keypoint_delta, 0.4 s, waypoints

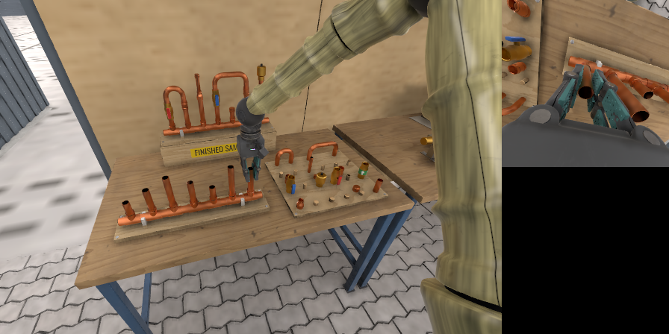R -1 508 638, 0 100 0, -96 0 -27, 18. Base. Head -14 37. Camera 650, 0 60 80, 100 0 0

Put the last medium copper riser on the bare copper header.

R500518500482501495518501505 B500500500 E500500
